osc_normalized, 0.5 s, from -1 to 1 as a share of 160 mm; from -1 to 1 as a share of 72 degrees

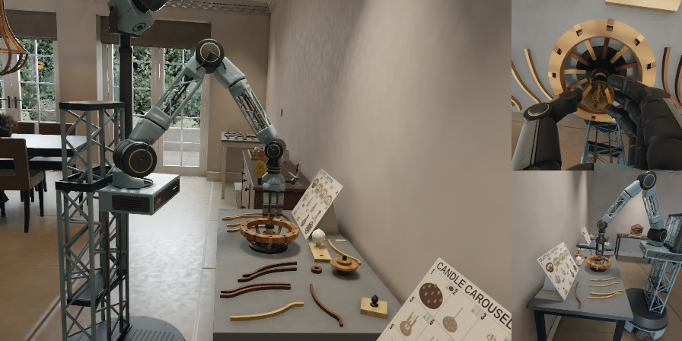R 585 207 162, -2 7 -100, 19 -98 -7, 50, tips 0 -35 176, 30 27 177, 0 38 179, -30 28 177. Base. Camera 655 -1475 674, -8 98 -20, 99 10 5

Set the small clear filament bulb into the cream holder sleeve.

[0.007, -0.001, -0.002, 0.000, -0.005, -0.723, 0.55, 0.000, 0.000, 0.000, 0.000, 0.000, 0.000, 0.000, 0.010, 0.000, 0.000, 0.000, 0.000, 0.000, 0.000, 0.000]
